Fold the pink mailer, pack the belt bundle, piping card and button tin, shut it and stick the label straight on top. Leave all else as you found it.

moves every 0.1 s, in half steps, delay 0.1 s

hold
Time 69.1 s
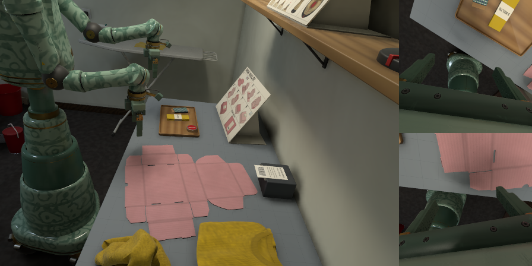C529 R456635495499600500534501406110e384588491 L456611599500600499534499406110e384568597

Re501502487
Re502504470
Re504504462
hold
hold
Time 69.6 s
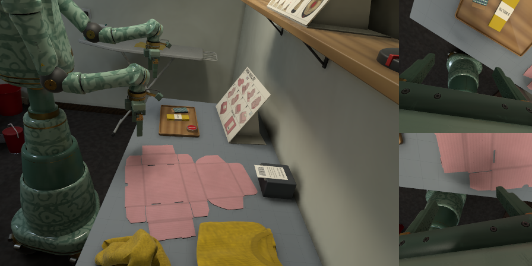C529 R456635495499600500534500406110e385589486 L456611599500600499534499406110e384568597

R498498501 L498498501
hold
hold
hold
B500498500
B501494499
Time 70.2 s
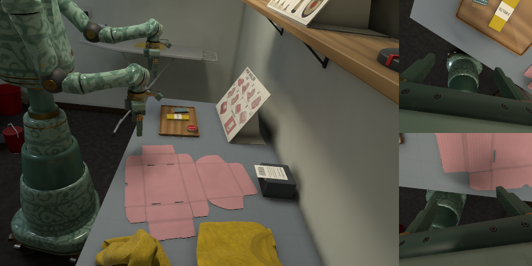C529 R456635495499600500534501406110e385589486 L456611599500600499534499406110e384568597

B502488498
B503481497
B503474496
B504468495
B505462494
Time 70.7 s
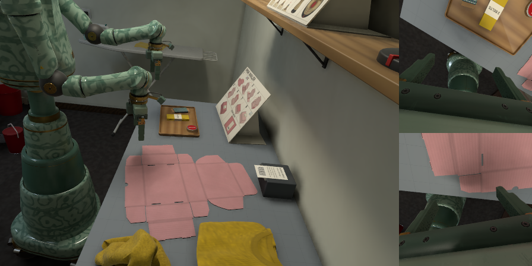C529 R460635486499600500533500406110e388589478 L461611590500600499533499406110e389568590

B505457494
B506453493
B507449492
B507446492
B507443491
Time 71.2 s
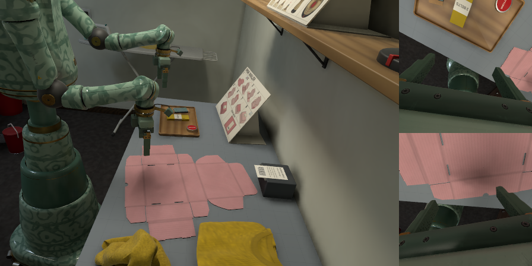C529 R469635461499600500531501405110e397589457 L474611565500600499531499405110e400568568

B507441491
B508440491
B508439491
B507439491
B507440491
